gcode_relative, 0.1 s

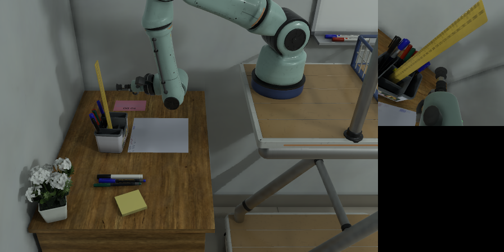R 791 -73 207, 98 -10 -14, 9 -41 91, 40. Camera 565 1062 868, -1 -81 -59, -100 1 1

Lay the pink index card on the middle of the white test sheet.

G91 G1 X-0.1 Y-10.7 Z-4.6 A-0.2 B4.4 C-0.6 S40.0
